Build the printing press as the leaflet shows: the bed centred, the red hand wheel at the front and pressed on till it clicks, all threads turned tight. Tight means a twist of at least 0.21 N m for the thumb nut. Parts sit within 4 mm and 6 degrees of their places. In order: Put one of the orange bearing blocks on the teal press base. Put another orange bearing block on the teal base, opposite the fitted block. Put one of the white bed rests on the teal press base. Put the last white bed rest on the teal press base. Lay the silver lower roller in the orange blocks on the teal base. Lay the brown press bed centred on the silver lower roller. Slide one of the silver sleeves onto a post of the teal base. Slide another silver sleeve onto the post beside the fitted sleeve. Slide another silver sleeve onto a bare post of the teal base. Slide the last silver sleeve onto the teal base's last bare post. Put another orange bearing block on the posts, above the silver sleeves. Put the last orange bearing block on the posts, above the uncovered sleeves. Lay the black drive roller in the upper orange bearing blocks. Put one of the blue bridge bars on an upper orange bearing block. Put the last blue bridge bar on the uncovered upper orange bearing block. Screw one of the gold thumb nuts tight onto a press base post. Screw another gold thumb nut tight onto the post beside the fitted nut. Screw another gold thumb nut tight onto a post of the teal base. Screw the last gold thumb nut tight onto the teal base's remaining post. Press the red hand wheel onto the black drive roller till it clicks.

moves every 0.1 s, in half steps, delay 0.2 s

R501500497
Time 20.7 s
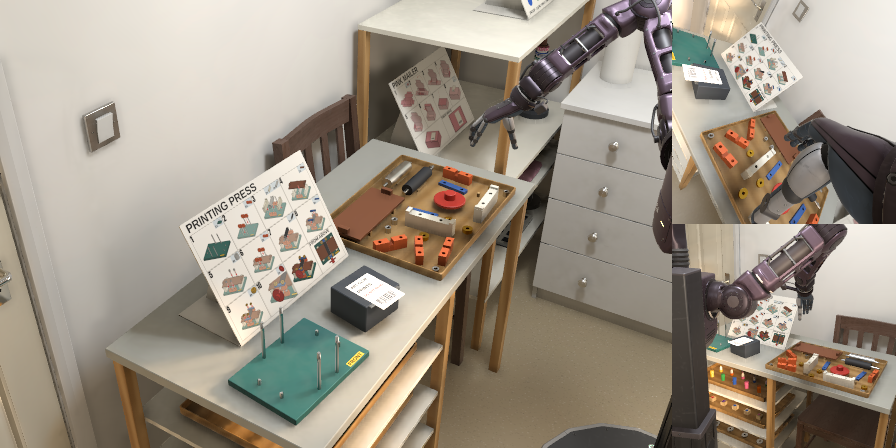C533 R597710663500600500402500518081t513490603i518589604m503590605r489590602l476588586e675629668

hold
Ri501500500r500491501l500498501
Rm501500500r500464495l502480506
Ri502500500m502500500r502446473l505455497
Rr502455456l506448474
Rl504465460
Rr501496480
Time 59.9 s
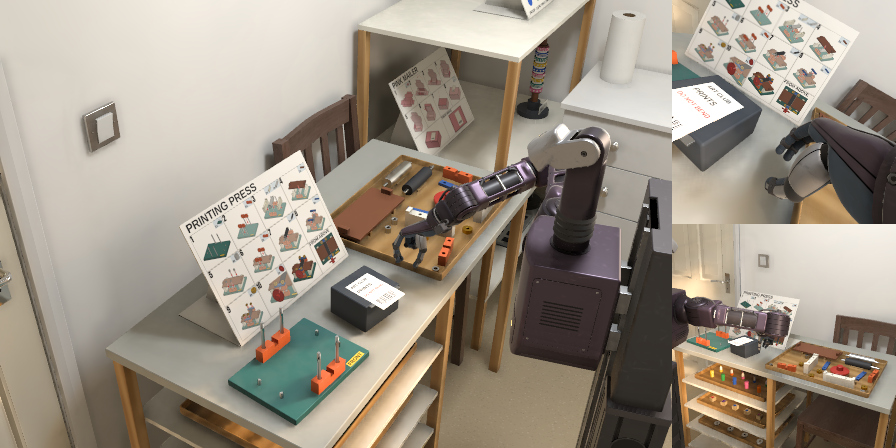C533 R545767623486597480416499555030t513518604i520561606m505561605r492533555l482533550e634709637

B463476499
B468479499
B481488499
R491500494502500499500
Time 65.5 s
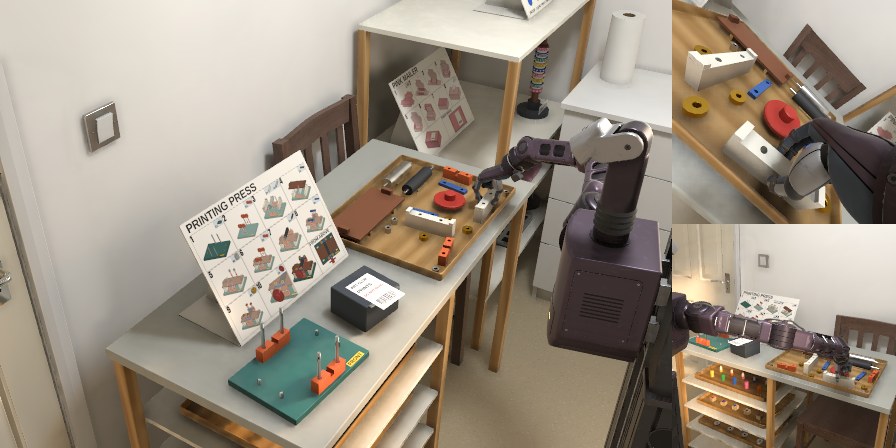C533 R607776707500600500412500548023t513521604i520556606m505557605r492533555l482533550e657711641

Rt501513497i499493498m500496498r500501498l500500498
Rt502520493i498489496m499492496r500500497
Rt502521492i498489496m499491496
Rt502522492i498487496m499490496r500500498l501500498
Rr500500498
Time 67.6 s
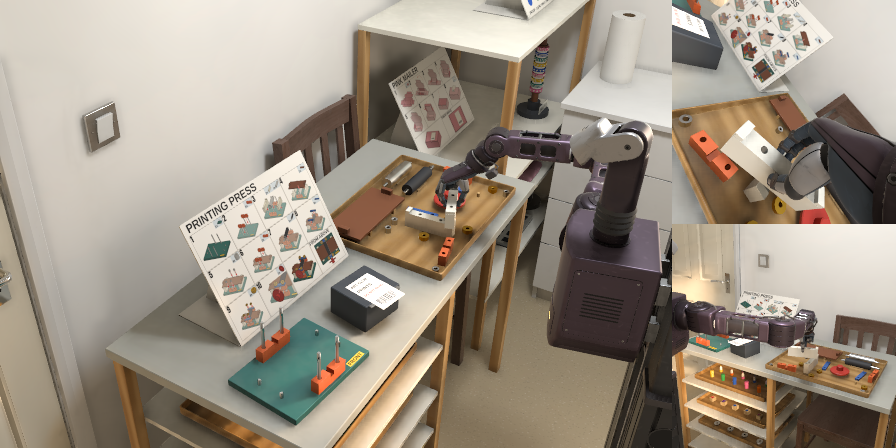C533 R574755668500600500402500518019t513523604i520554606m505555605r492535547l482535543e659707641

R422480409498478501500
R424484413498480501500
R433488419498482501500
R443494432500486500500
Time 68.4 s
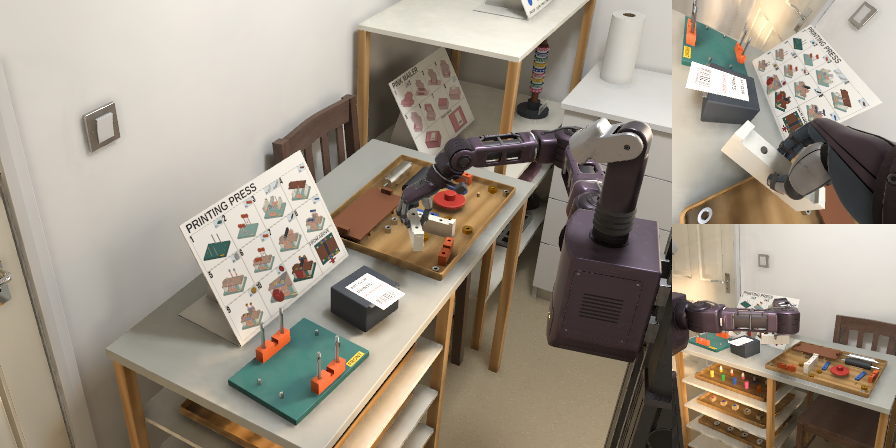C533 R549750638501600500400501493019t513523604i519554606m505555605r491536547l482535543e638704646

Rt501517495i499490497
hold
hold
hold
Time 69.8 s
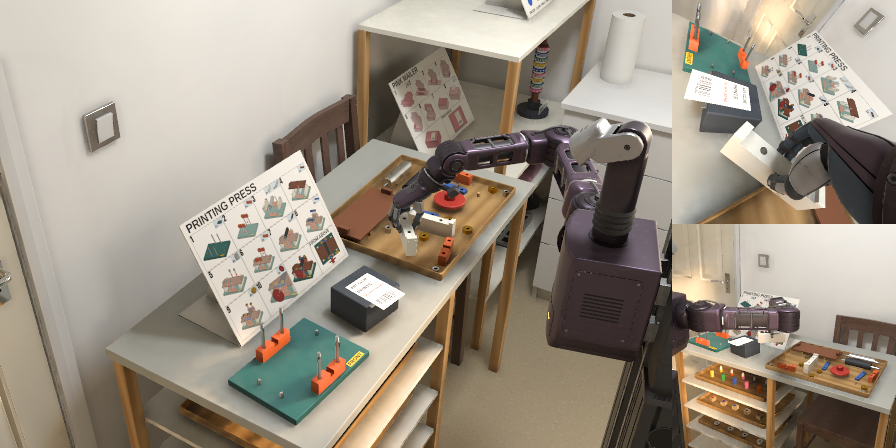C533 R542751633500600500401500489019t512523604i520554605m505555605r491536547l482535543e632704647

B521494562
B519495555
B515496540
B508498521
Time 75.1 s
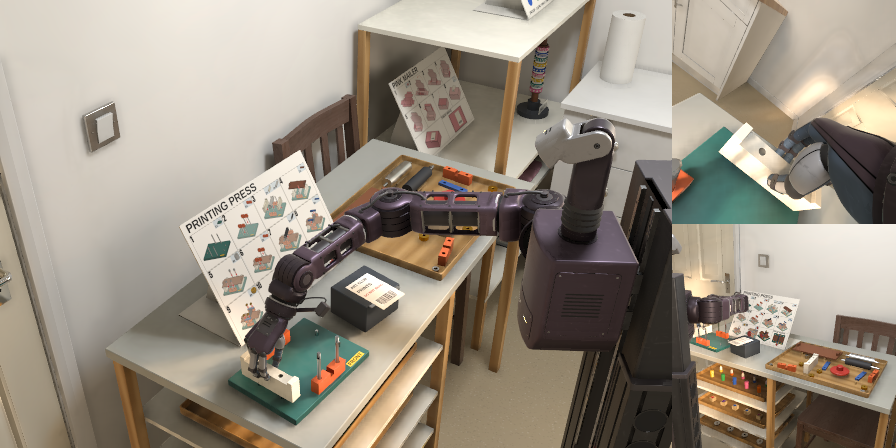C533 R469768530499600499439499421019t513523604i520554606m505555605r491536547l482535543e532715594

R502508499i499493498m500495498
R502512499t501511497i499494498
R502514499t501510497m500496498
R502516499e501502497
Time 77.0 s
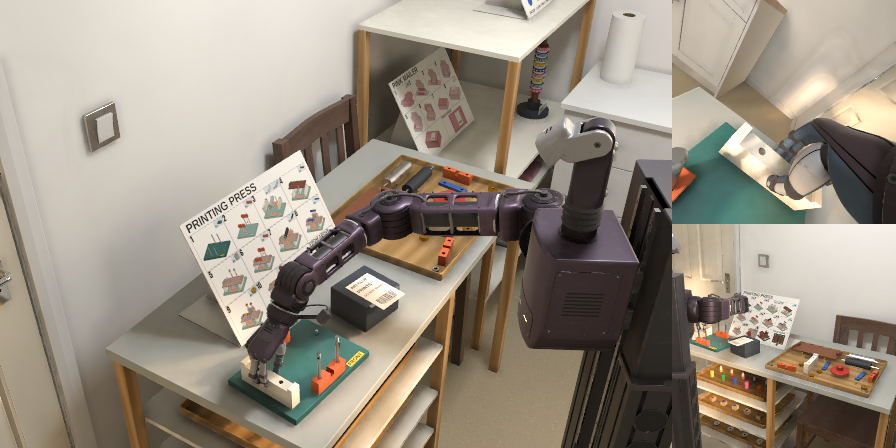C533 R469772530497600499438497422023t513521604i520557606m506557605r491536547l482535543e532717594

Rr500499505l501498504
R502492499r500499504l500499504
R504478502r500499504
R512462516r500500502l500500502
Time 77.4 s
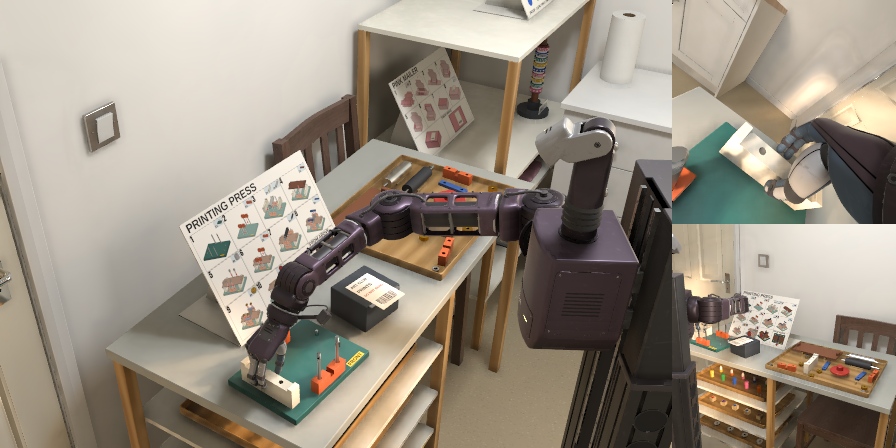C533 R469772530497600499438497422035t512516604i520563605m506563605r491534552l482533547e532716594

R527448540500498500500r500500502
R544448562500496500500l501500501
R555458581500494500500
R561472590
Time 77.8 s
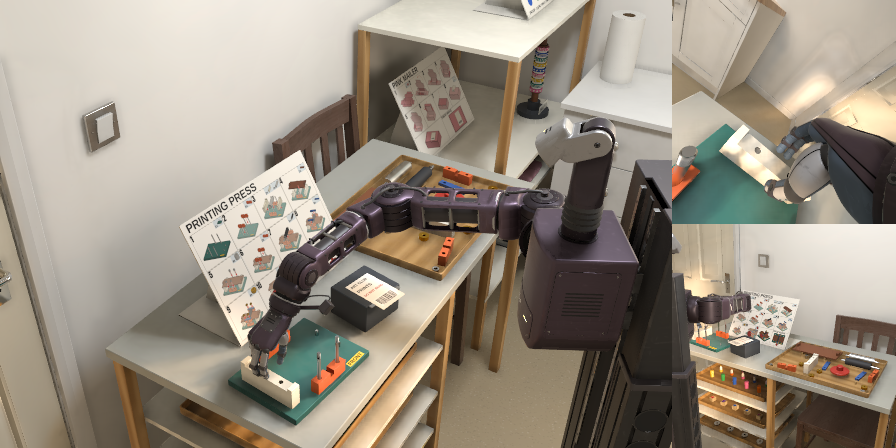C533 R472765535497600499439497421035t512516604i520563605m506563605r491534555l482533549e535712603

R562480591501496497500e556484590
R563482590501494497500e564480587
R564482592501494497500e566488579
R563484590501494497500e574492577
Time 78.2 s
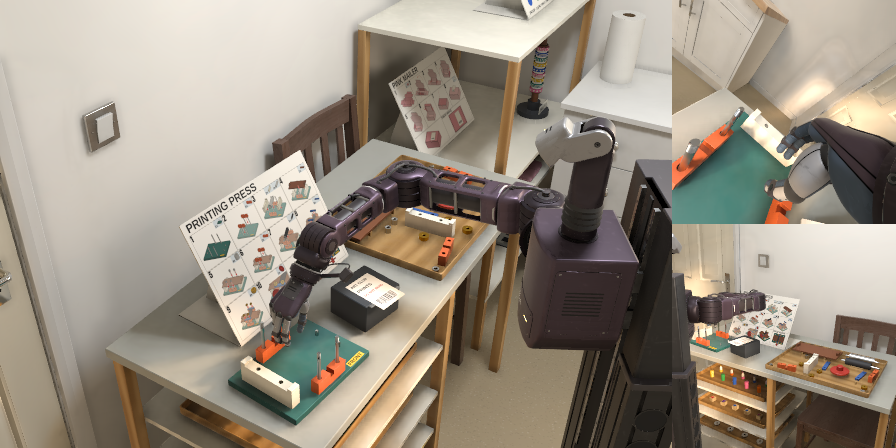C533 R481760550497600499440497420035t512516604i520563605m506563605r491534556l482533550e543710617

R561486590
R555492581502496499500
R547496567502496499500
R533500550
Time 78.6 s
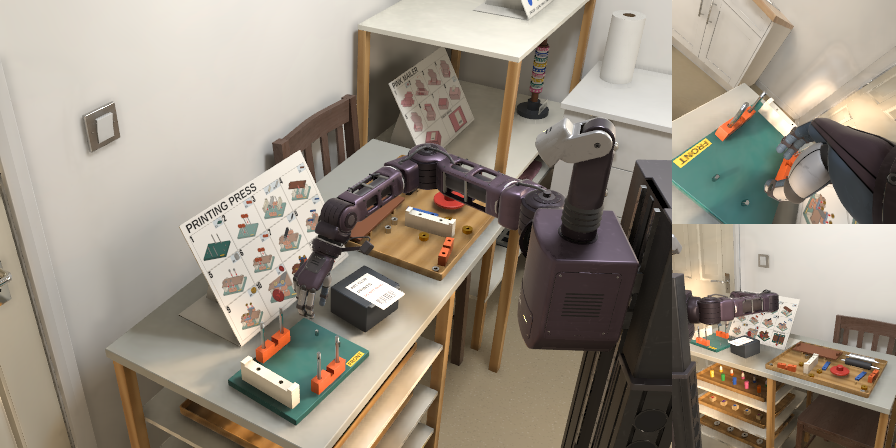C533 R493757568498600499443498418035t512516604i520563605m506563605r491534556l482533550e556707632

R522504531
R512504516
hold
hold
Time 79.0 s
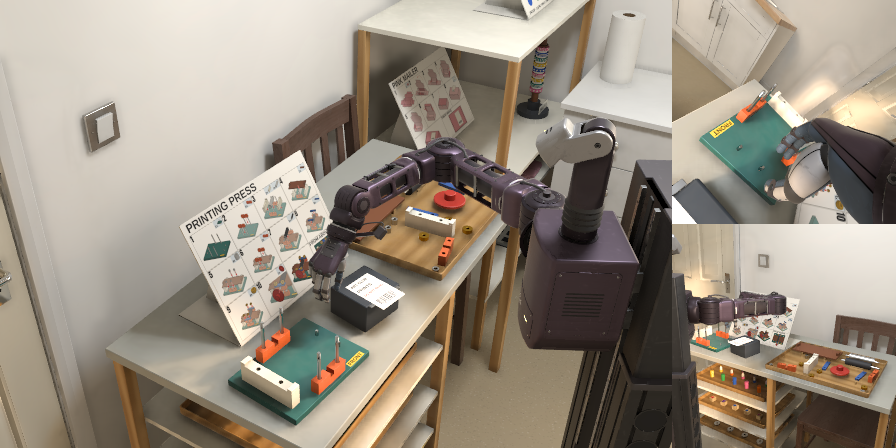C533 R500757580498600499445498417035t512516604i520563605m506563605r491534556l482533550e566708639

hold
B499499500
B496494500
B491484501
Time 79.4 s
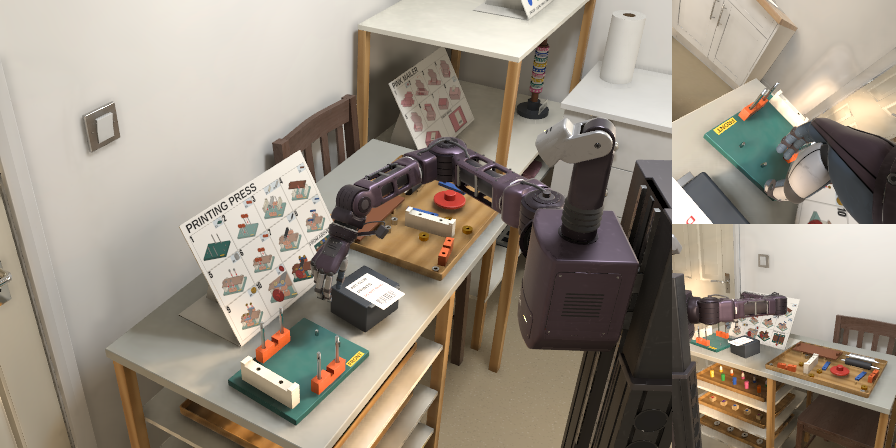C533 R500757580498600500445499417035t512516604i520563605m506563605r491534556l482533550e566708639

B485473501
B478462501
B473454502
B469447502
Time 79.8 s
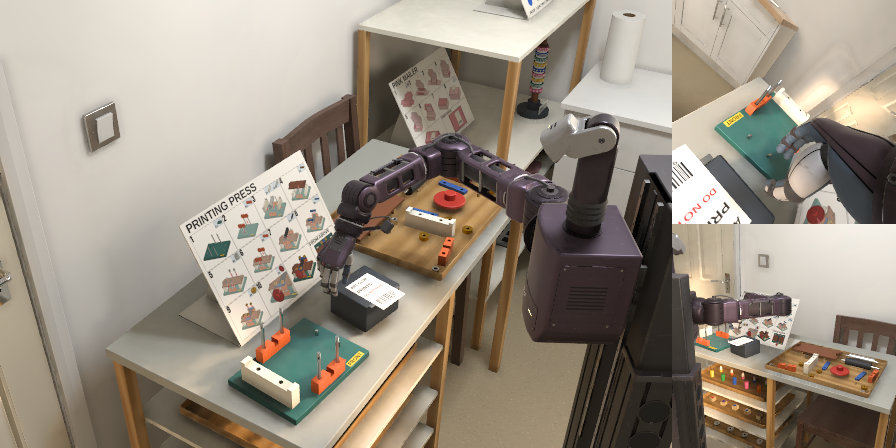C533 R505757587498600500445499416035t512516604i520563605m506563605r491534556l482533550e570708645

B468445502
B467444502
R501500497 B469446502
B471450502
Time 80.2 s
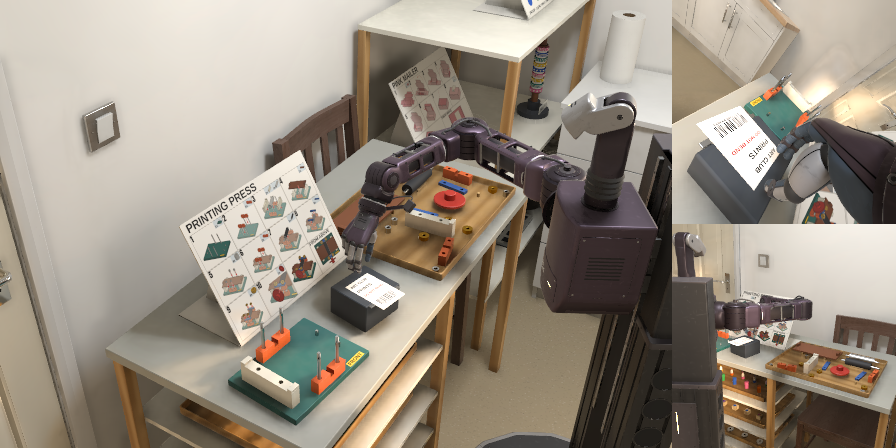C533 R519757609498600499445498416035t512516604i520563605m506563605r491534556l482533550e583708665

B475456502
B480465502
B487477501
B493488500
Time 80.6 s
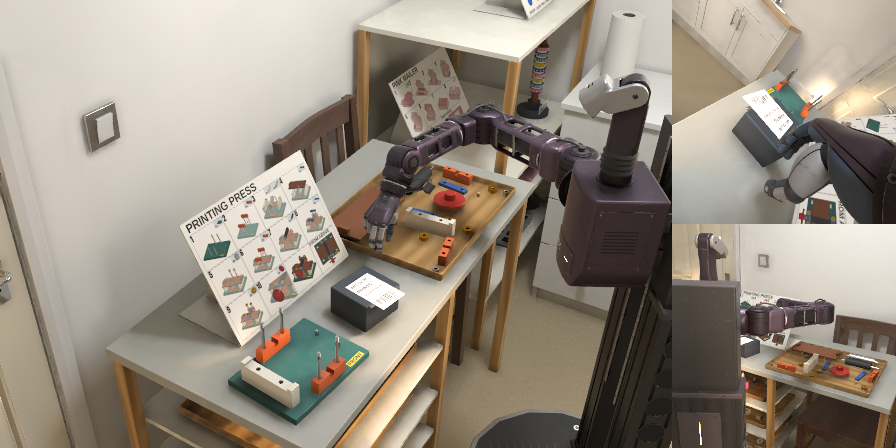C533 R532757630498600499446498416035t512516604i520563605m506563605r491534556l482533550e597708689

hold
hold
hold
hold
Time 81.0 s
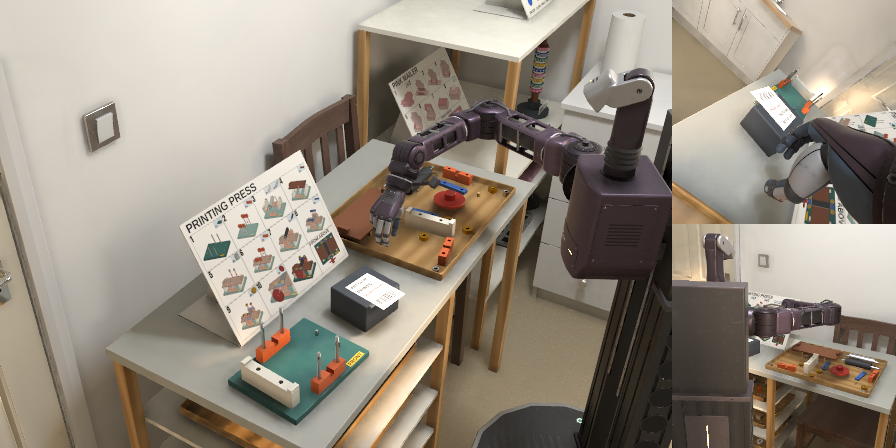C533 R534757632498600500446499416035t512516604i520563605m506563605r491534556l482533550e598708692

hold
hold
hold
R510496513
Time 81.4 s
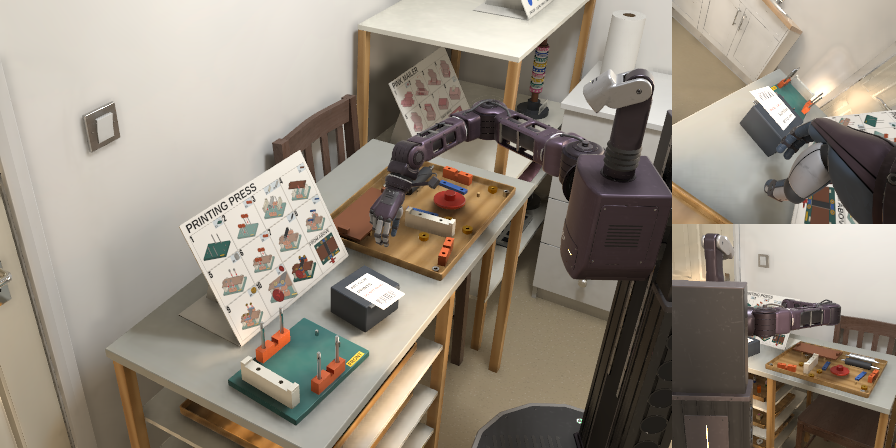C533 R534757632498600499446499416035t512516604i520563605m506563605r491534556l482533550e599708692

R522496531
R541498559500498500500
R556502583
R565506596502496499500
R568512601502496499500
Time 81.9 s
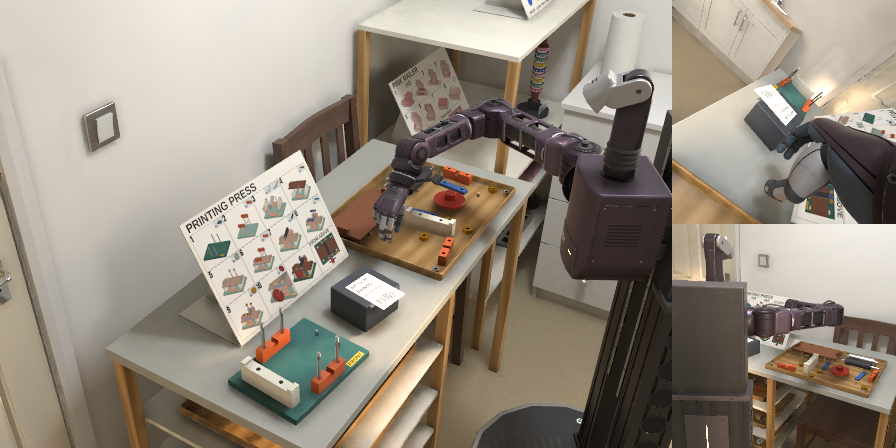C533 R537757638498600500446499416035t512516604i520563605m506563605r491534556l482533550e604708695

R569514603501494497500
R567516604501494497500
R566516602
R563520597502496499500
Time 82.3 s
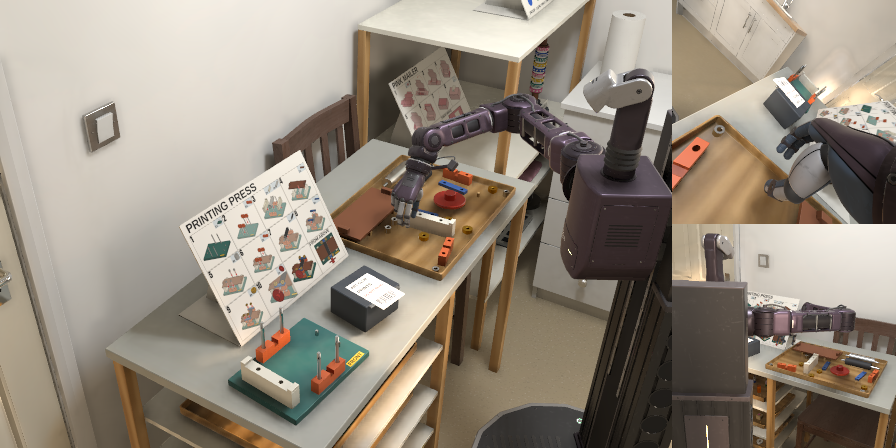C533 R551759660499600500449499414035t512516604i520563605m506563605r491534556l482533550e626707702

R555524584502496499500
R543528565502496499500
R527528540
R514524519
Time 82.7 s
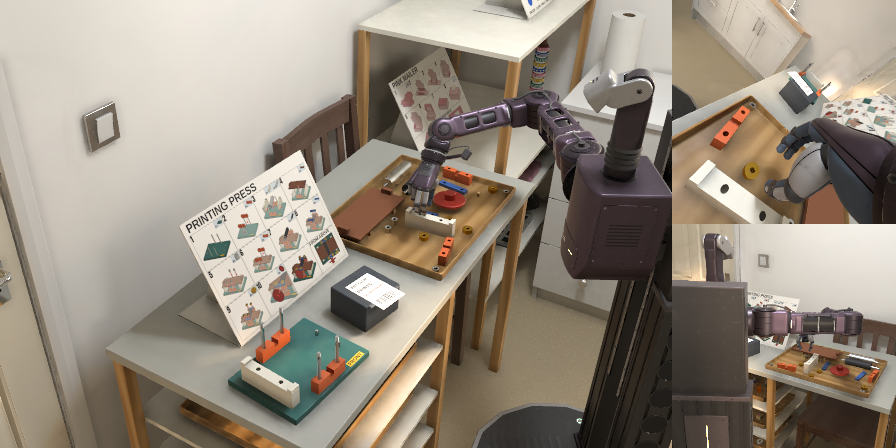C533 R563763678499600500452499413035t512516604i520563605m506563605r491534556l482533550e637706704

R504516507
R500506500
hold
hold
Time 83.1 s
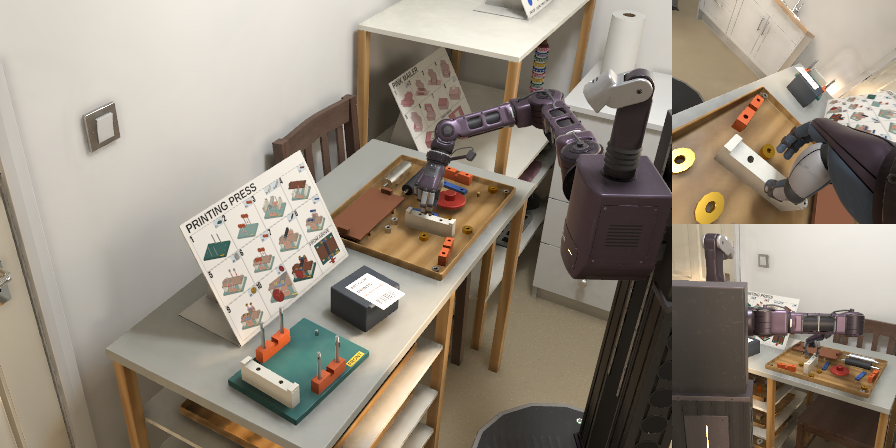C533 R565767682500600500452500412035t512516604i520563605m506563605r491534556l482533550e638706704

hold
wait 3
R498500497
hold
hold
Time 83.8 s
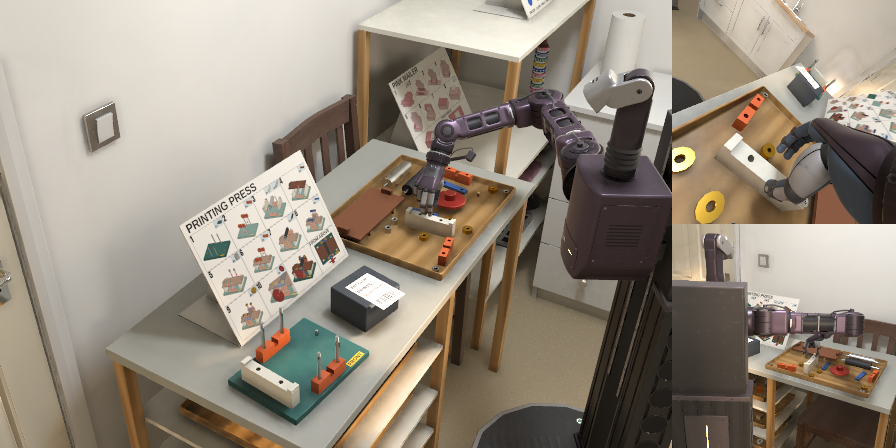C533 R565767682500600500452500412035t512516604i520563605m506563605r491534556l482533550e638706704

hold
R501504497
R501508497
R502510499
R500512500
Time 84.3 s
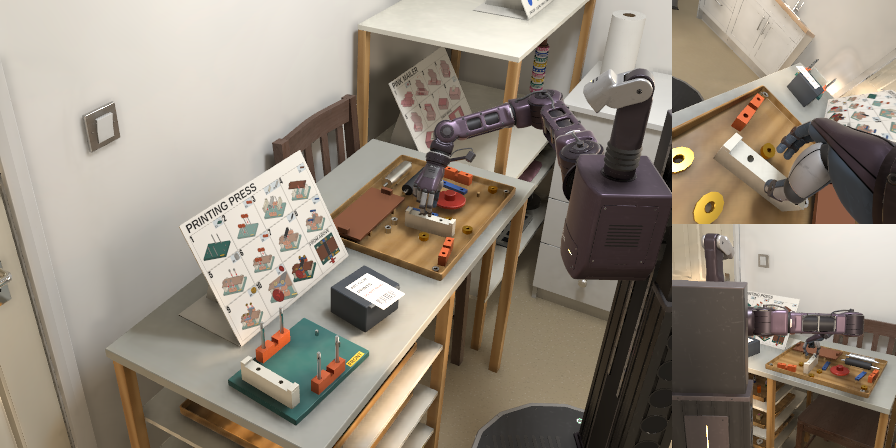C533 R565768682500600500452500412035t512516604i520563605m506563605r491534556l482533550e637706704

R500520500
R499530498
R501530497502498499500
R501524497t500505500i500496500m500495500
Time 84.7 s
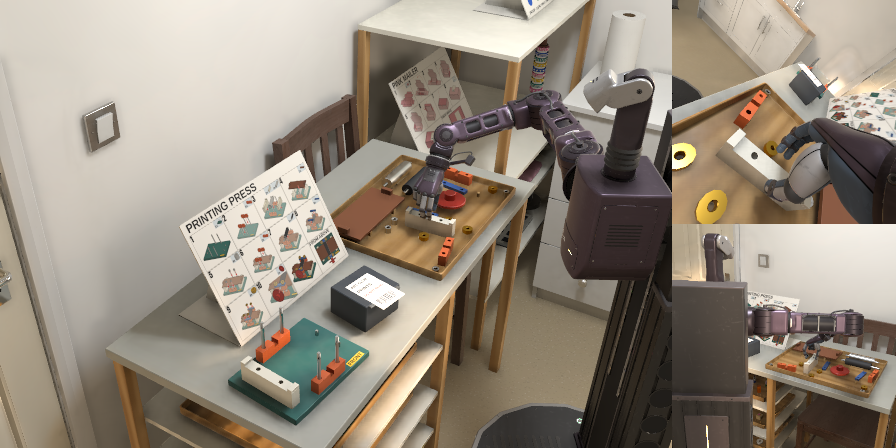C533 R565771682500600500452500412035t512516604i520563605m506563605r491534556l482533550e637707704

R501516497
R499510498t500505500i500496500m500495500
Rt500504500i500496500m500495500
Rt500504500i500496500m500495500
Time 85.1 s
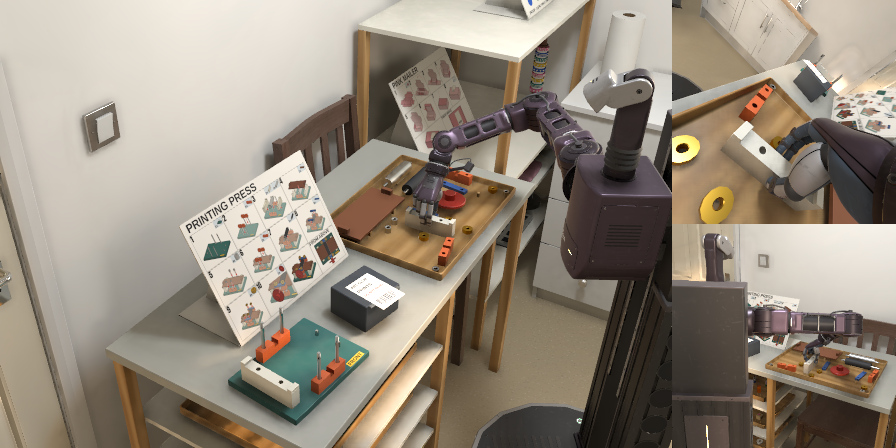C533 R565776682500600501453501412027t513520604i520560605m506559605r491534556l482533550e635708704

Rt500504500i500496500
Rt500504499i499499500m500498499
Rt501512497i499496499m499494498r500500498l500500499
R502500499t502520493i499492498m499491496l500500498
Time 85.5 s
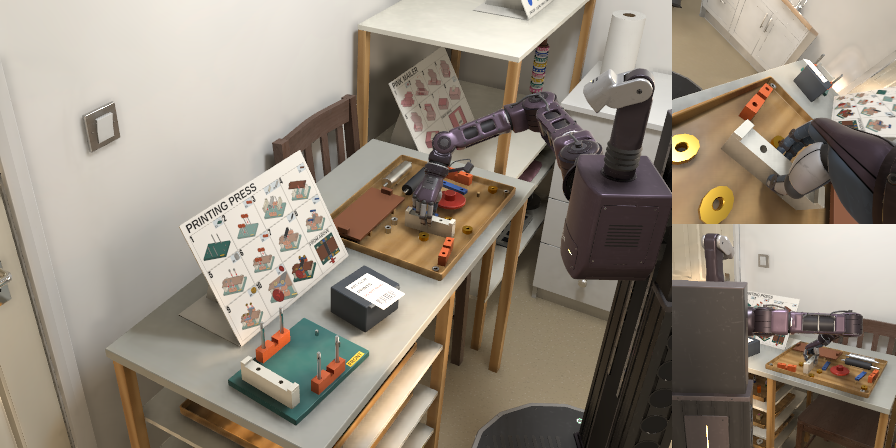C533 R565776682500600501453501412021t513522605i520556605m506556606r491534556l482533550e635708704

Rt502521492i499491497m499489495r500500497
Rt502522492i499489497m500488495l501500498
Rr500500498l501501498
R498490497r500500498
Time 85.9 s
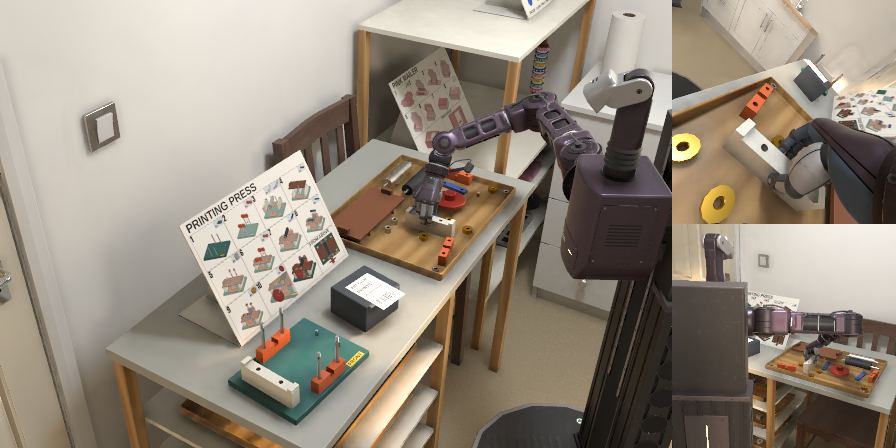C533 R565776682500600501453501412019t513524604i520556605m505555605r491534553l482533548e635708704

R497474495r500500498l500500498
R490452480500502500500
R476432458t501521493i498491497r500500498l500500498
R460428433498502501500
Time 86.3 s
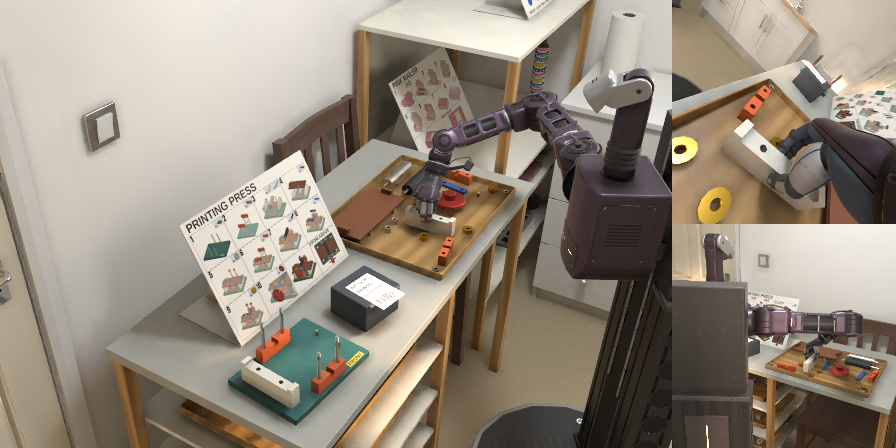C533 R565774682500600501453501412019t513524604i520555605m506555605r492534551l482533546e635708704

R448442412498502501500t501520493m499489496r500501498
R440462401500504500500t502519494r500501498l500501499
R437476395500504500500e423504489
R438480393500504500500i499492498l500501499e417498484
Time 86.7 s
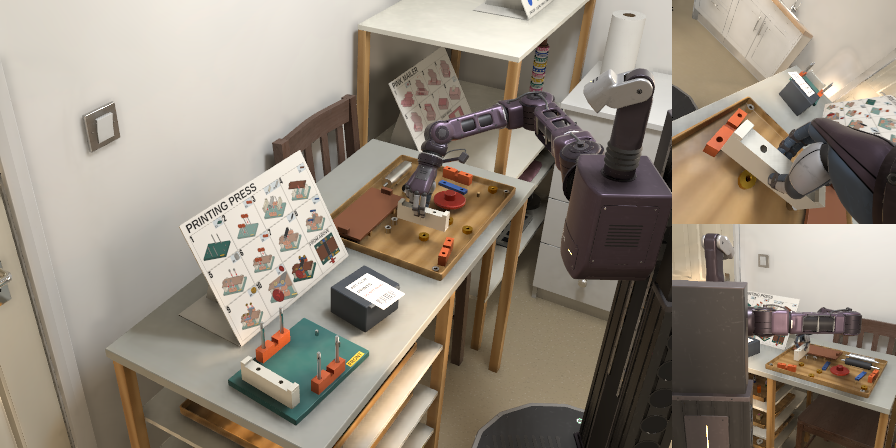C533 R557762669500600500451500413019t512524604i520555605m506555605r492534549l482533544e631707703

R439480394500504500500t502519494m499490496r500501499l500501499
R438480393498504501500
R438482393498504501500t501518494
R436482394498504501500t501517495r500501499
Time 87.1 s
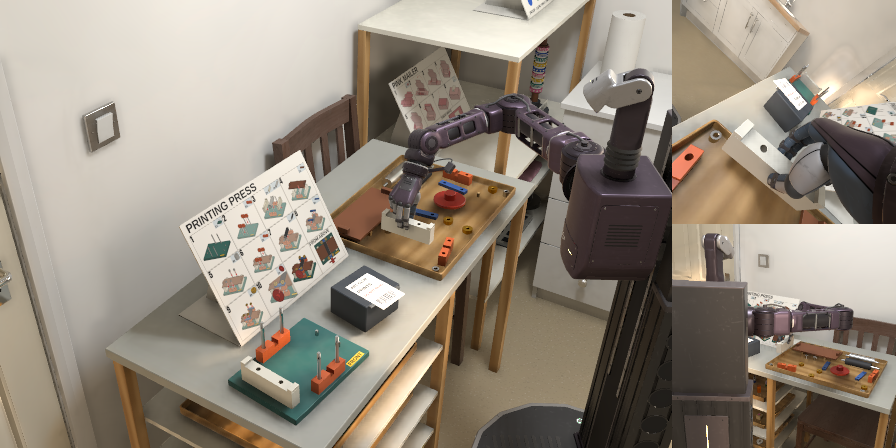C533 R545758649500600501449501414019t513524604i520555605m506555605r492535548l482535543e616708700

R436482394500504500500i499492498m499491497
R439480394500504500500e409488441
R439480394500504500500t501517495i499493498e415488435
R439480394499506503500e418486429
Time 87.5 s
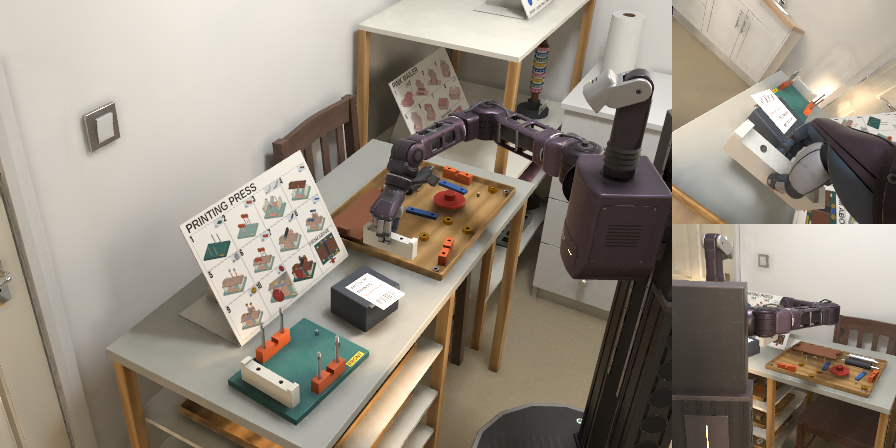C533 R533755628501600500447501415019t513523604i520555605m506555605r492536547l482535543e597708691

R439482394t501515496e422490421
R439480394501504502500t501514496i500494498m500492497e428488415
R439480394500504500500e430492407
R439482394500504500500e437494398
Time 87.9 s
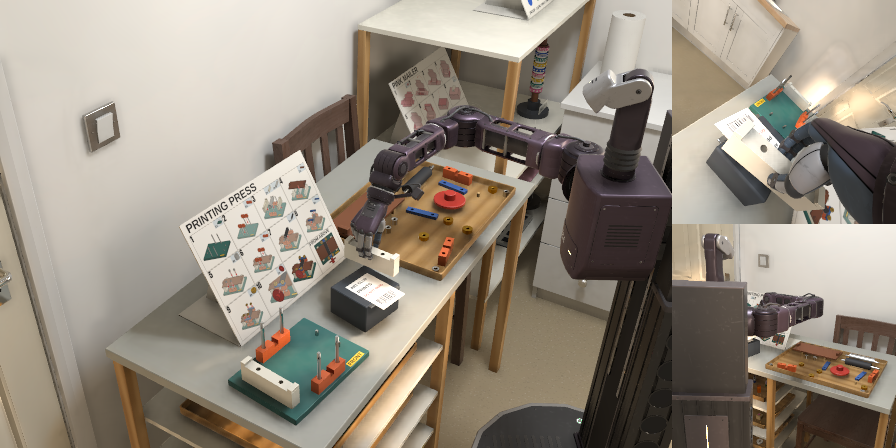C533 R519751605501600500444500417019t513523605i520555605m505555606r492536547l482535543e578705673

R439482394498504501500e442494392
R439488394499504503500e450494385
R436498394499504503500
R442524404501504502500
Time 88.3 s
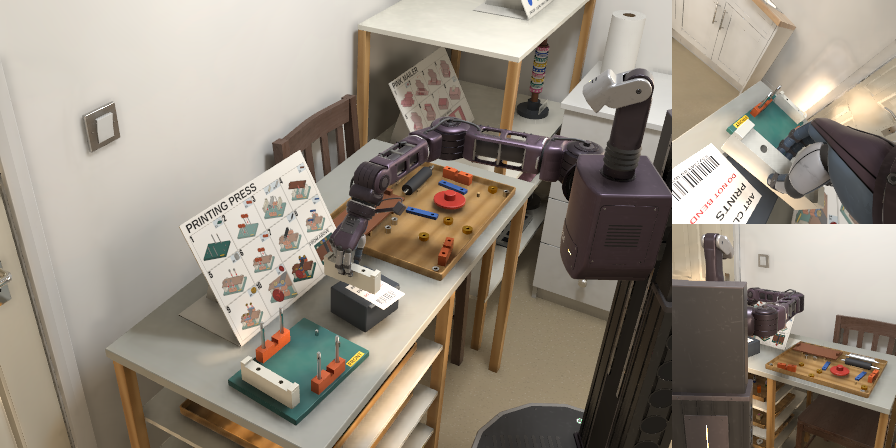C533 R508748585501600500442501419019t513523605i520555605m506555606r492536547l482535543e567703652

R453554421501504502500
R469576446
R483582473499502503500
R495570492
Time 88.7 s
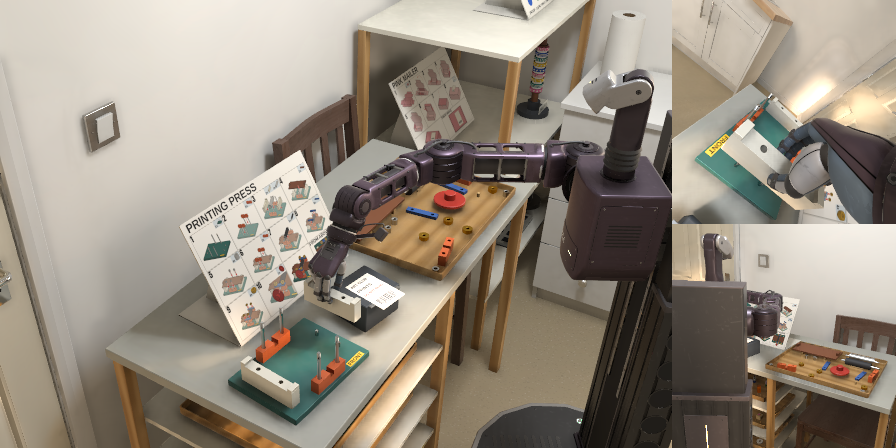C533 R499757569501600500440501420019t513523605i520555605m506555606r492536547l482535543e562709631

R500548500
R501526502
hold
R503502501
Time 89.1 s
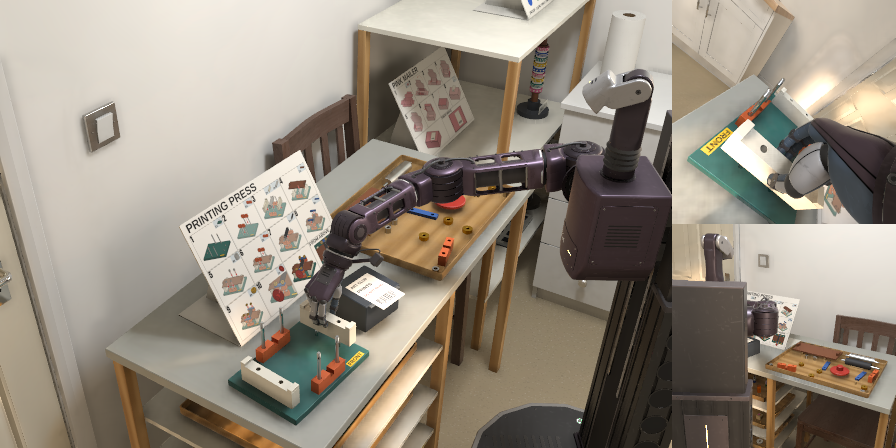C533 R498767568500600500440500420019t513523605i520555605m506555606r492536547l482535543e563715628

hold
hold
hold
hold
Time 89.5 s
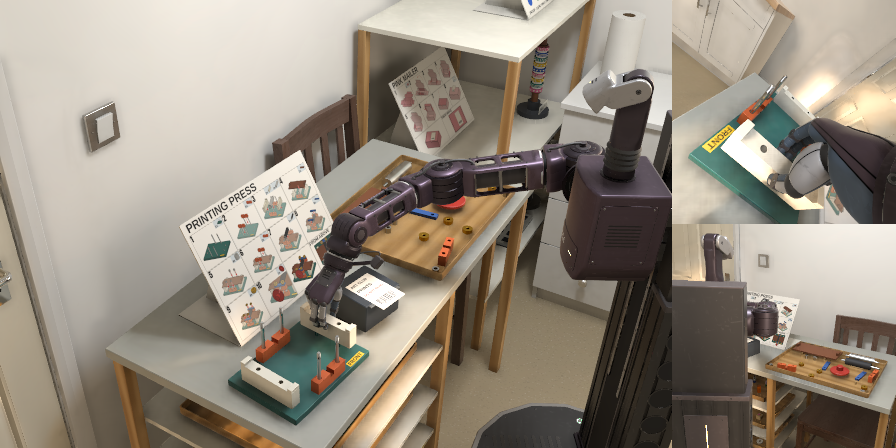C533 R498768568500600500440500420019t513523605i520555605m506555606r492536547l482535543e563716628

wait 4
R504498500
R504500500501498502500
R503502498500498504500
R502504496
R503506498
R502508499
